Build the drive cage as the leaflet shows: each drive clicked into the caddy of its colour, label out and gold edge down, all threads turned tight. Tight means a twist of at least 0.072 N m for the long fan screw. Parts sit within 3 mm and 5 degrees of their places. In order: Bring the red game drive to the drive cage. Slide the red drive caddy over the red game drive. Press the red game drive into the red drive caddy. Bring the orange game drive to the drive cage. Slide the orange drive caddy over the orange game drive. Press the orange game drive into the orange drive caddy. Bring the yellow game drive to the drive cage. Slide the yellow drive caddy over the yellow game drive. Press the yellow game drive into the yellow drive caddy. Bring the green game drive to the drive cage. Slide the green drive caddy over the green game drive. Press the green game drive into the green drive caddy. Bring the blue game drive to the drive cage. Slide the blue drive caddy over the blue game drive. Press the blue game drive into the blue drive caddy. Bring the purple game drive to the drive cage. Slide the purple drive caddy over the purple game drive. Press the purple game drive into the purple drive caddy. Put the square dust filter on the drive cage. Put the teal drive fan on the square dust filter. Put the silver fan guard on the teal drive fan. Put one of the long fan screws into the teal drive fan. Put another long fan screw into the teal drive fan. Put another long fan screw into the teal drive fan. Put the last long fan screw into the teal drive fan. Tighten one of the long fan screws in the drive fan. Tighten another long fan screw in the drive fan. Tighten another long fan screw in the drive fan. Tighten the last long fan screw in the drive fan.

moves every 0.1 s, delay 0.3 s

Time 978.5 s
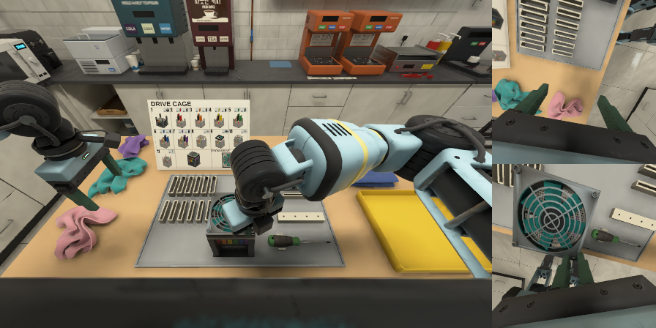C546 R507604289500600500574500567015e583551304 L416589309500600500500500400093e365530252 E500546

R500500500500443500500
R500500500500443500500
R500501500500442500500
R500500500500442500500
R500499500500443500500
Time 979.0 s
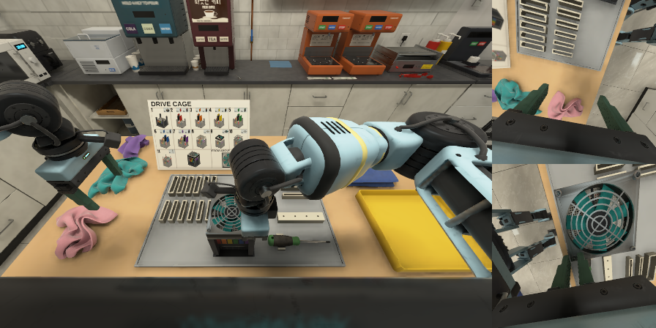C546 R507604289500600500474500597015e583550305 L416589309500600500500500400093e365530252 E500546

R500499500500443500500e500495500
R500500500500442500500
R500500500500443500500
R500501500500443500500
R500500500500442500500
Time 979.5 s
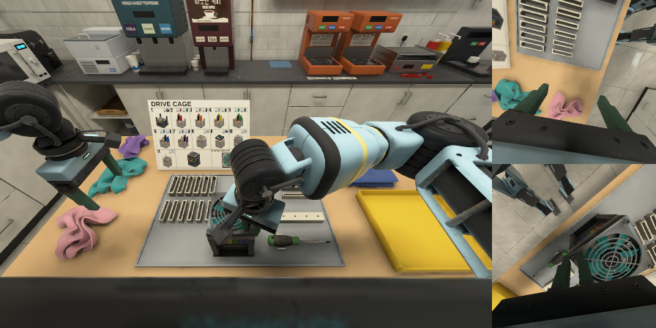C546 R507604289500600500400500509015e583548305 L416589309500600500500500400093e365530252 E500546

R500500500500442500500
R500500500501443500500e500495500
R500500500501443500500
R500500500500447500500
R500500500500467500500
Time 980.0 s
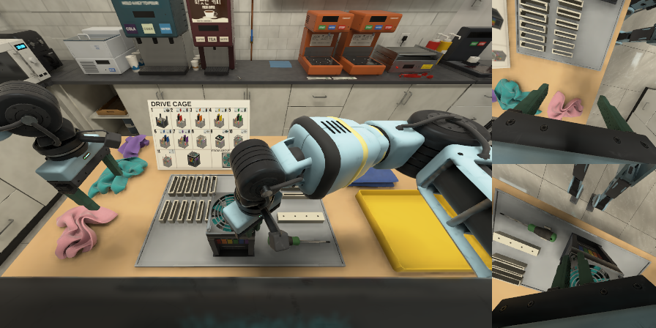C546 R507604289500600500438500422015e583548305 L416589309500600500500500400093e365530252 E500546

R500500500500488500500
hold
R500500500
R500500500500505500486
R500500500500525500500
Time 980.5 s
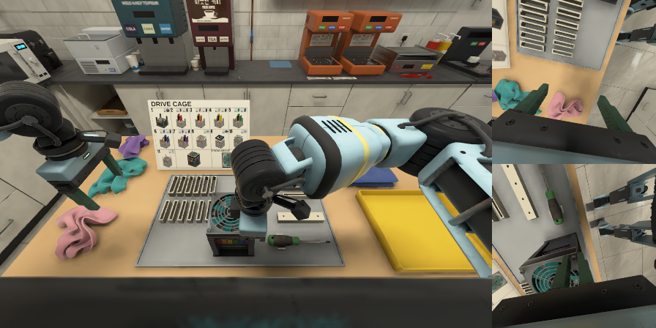C546 R507604289500600500496500400015e583548305 L416589309500600500500500400093e365530252 E500546

R500500500500546500500
R500500500500556500500
R500500500500558500500
R500500500500558500500e500499500
R500500500500557500500
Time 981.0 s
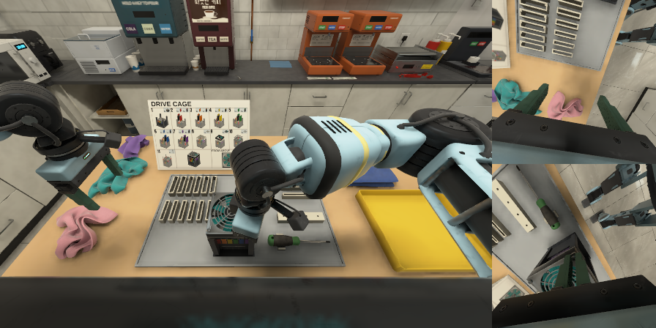C546 R507604289500600500450500413008e583548305 L416589309500600500500500400093e365530252 E500546

R500500500499557500500
R500500500499558501500
R500500500500558500500
R499500500500557500500
R499500500500557500500
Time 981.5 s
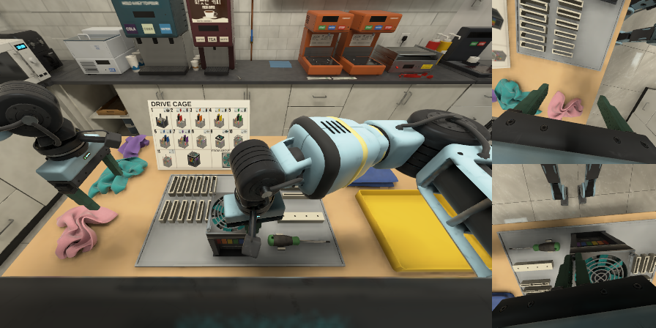C546 R508604289500600500400500505008e583549305 L416589310500600500500500400093e365530252 E500546

R499500500500558500500e500499501
R499500500500558500500
R499500500500558500500
R499500500500557501500
R499500500501557501500
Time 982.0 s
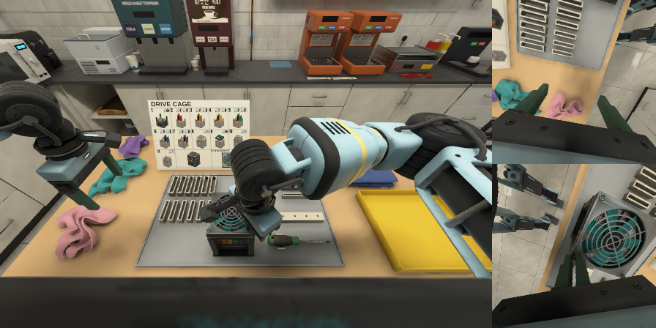C546 R508604289501600500460501592008e583549305 L416589309500600500500500400093e365530252 E500546

R499500500500558500500
R499500501500558500500
R499500501500557500500
R499500501500557500500
R499500501500558500500
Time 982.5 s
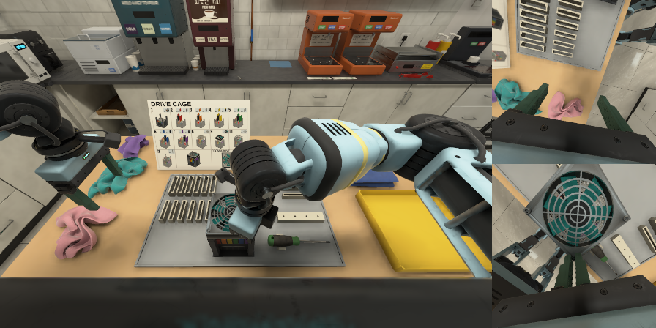C546 R508604289500600500564500577008e583551304 L416589309500600500500500400093e365530252 E500546

R499500501501558500500e500499500
R500500501501558500500
R500500501500558500500
R500500501500557501500
R500500501500553500500
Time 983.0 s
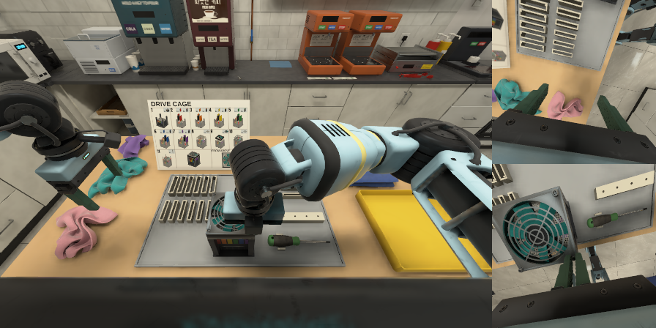C546 R507604289500600500595500467008e583552304 L416589309500600500500500400093e365530252 E500546

R500500501500533500500
R500500501500508500510
R500500501500478500507
R500501500501453500500
R500500499501444500500e500494501
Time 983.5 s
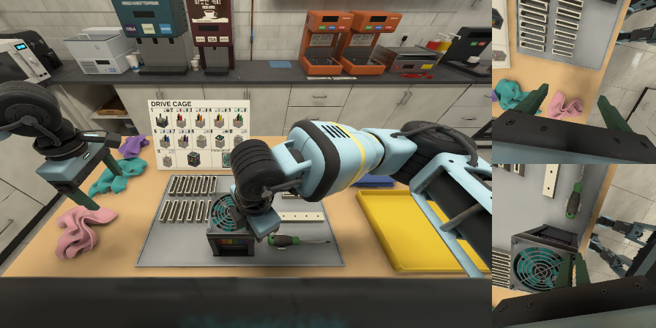C546 R507604289500600500549500413008e583554304 L416589309500600500500500400093e365530252 E500546

R500500499500443500500
R500500500500442500500
R500500501500442500500
R500500500500443500500
R500500500500443500500
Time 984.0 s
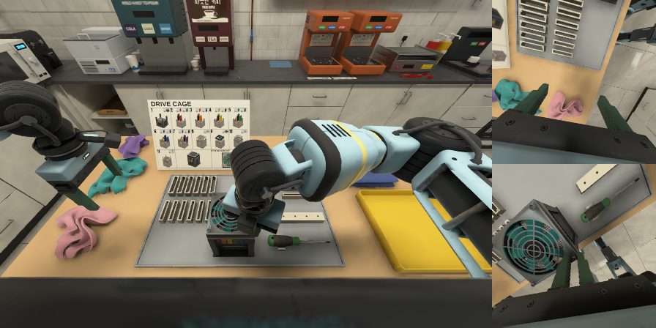C546 R507604289500600500599500485015e583552304 L416589309500600500500500400093e365530252 E500546

R500500500500442500500e500494500
R500500500500442500500
R500500500501442500500
R500500500500442500500
R500499500500443500500
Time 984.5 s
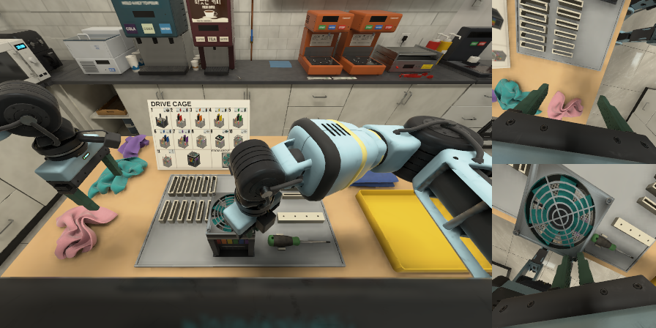C546 R507604289500600500558500581015e583550304 L416589309500600500500500400093e365530252 E500546

R500500500500443500500
R500500500500443500500
R500500500500442500500e500495500
R500500500500442500500
R500500500500443500500
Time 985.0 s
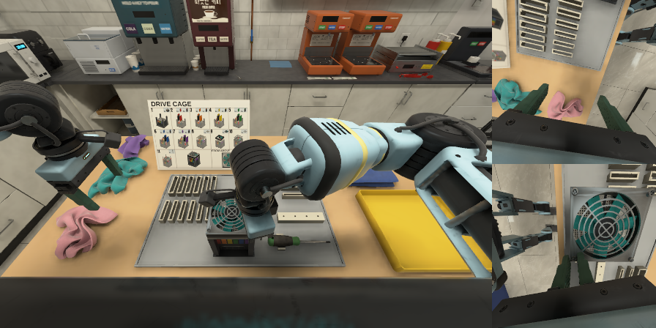C546 R507604289500600500454500589015e583550304 L416589309500600500500500400093e365530252 E500546

R500500500500443500500
R500500500500442500500
R500500500500442500500
R500500500500443500500e500496500
R500500500501443500500
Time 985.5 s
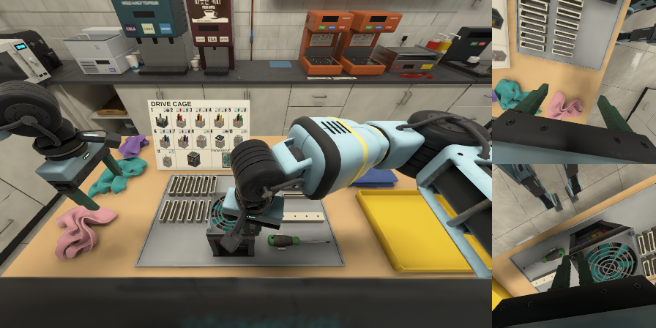C546 R507604289500600500400500499015e583549304 L416589309500600500500500400093e365530252 E500546

R500500500501442500500
R500500500500442499500
R500500500500446499500
R500500500500467500500
R500500500500489500500
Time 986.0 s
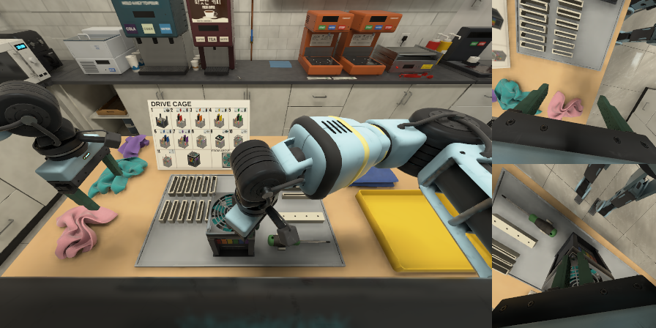C546 R507604289500600500456500410015e583548305 L416589309500600500500500400093e365530252 E500546

hold
hold
R500500500500525500486
R500500500500549500500
R500500500500557500500e501498500
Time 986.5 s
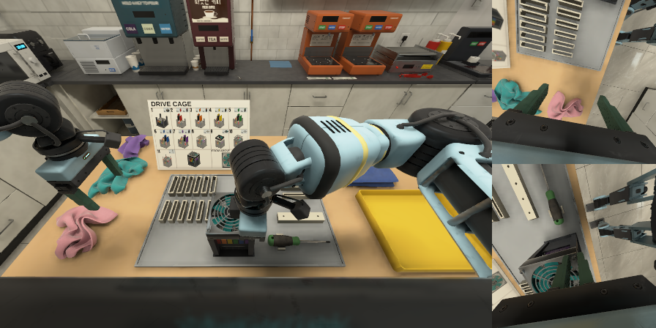C546 R507604289500600500496500400015e583548305 L416589309500600500500500400093e365530252 E500546

R500500500500557500500
R500500500500557500500
R500501500500558501500
R500500500500558501500
R500500500500557500500
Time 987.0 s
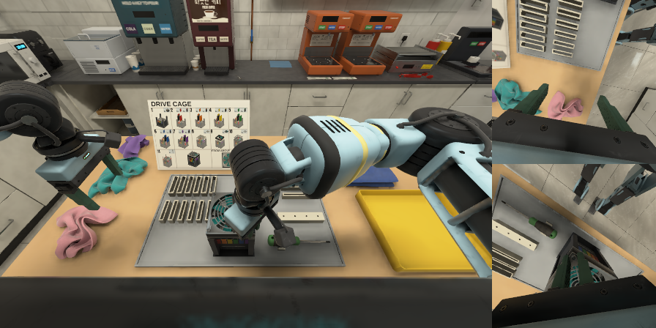C546 R507604289501600500412500452008e583548305 L416589310500600500500500400093e365530252 E500546

R500500500500557500500
R499500500500558501500
R499500500500558501500e501500500
R499500500500557501500
R499500500500558501500
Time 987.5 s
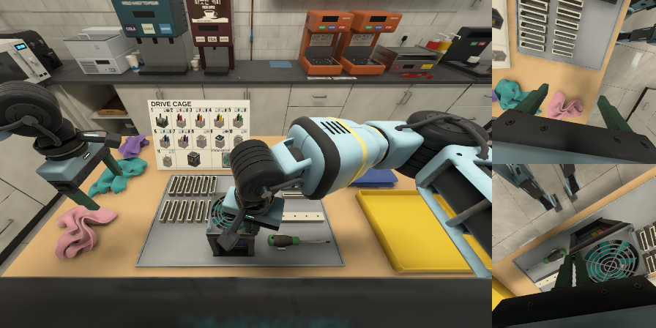C546 R508604289501600500412501547007e583550305 L416589309500600500500500400093e365530252 E500546

R499500500500558501500
R499500500500557500500
R499500500500557500500
R499500500500558501500
R499500501500558501500e500500500
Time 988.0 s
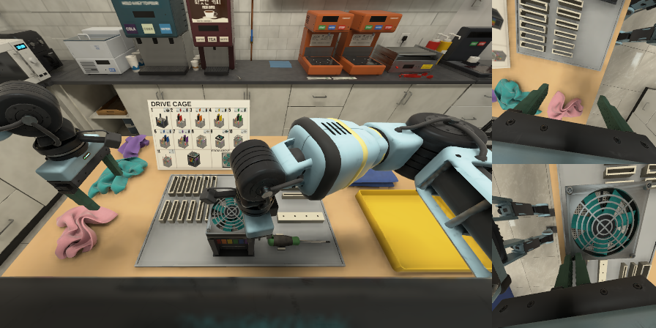C546 R508604289500600500503500600007e583550305 L416589309500600500500500400093e365530252 E500546

R499500501500557500500
R499500501500557500500
R499500501500558500500
R499500501500558500500
R500500501500557500500
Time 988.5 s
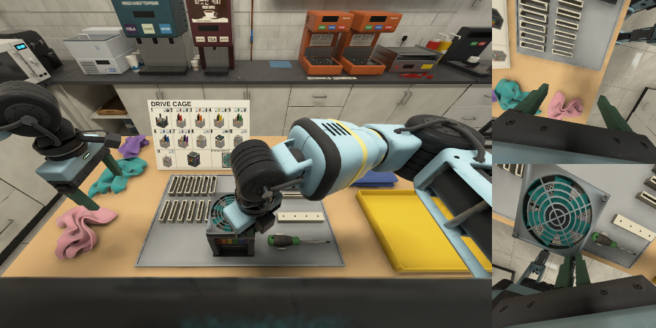C546 R507604289500600500590500543007e583551304 L416589309500600500500500400093e365530252 E500546

R500500501501557500500
R500500501501558500500
R500500501500554500500
R500500501500533500500
R500500501500507500510
